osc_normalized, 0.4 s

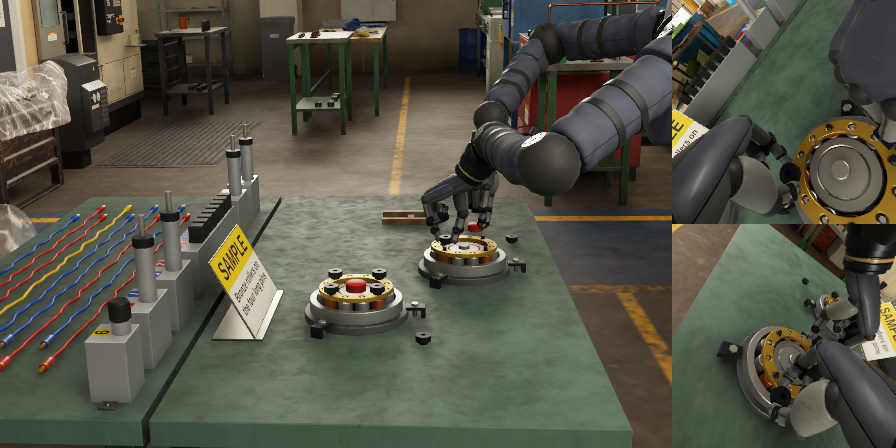R 441 -12 936, 0 -1 -100, 9 100 -1, 9, tips 15 30 124, 16 64 125, 6 45 63, -10 43 56, -22 42 51. L 496 119 936, 0 1 -100, -98 21 1, 10, tips 15 -29 124, 17 -62 126, 7 -45 63, -10 -43 56, -22 -42 50. Base. Camera 148 1788 1435, 31 -91 -27, -95 -32 -3

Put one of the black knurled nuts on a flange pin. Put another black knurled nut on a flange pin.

[-0.011, 0.199, -0.003, 0.003, -0.006, 0.069, 1.00, 0.002, 0.014, -0.006, 0.001, -0.022, -0.011, 0.000, 0.000, 0.000, 0.000, 0.000, 0.000, 0.000, 0.000, 0.000, 0.010, -0.010, -0.003, 0.000, 0.000, 0.000, 1.00, 0.009, -0.002, -0.001, 0.000, 0.000, 0.000, 0.000, 0.000, 0.000, 0.000, 0.000, 0.000, 0.000, 0.000, 0.000, 0.000, 0.000, 0.000]
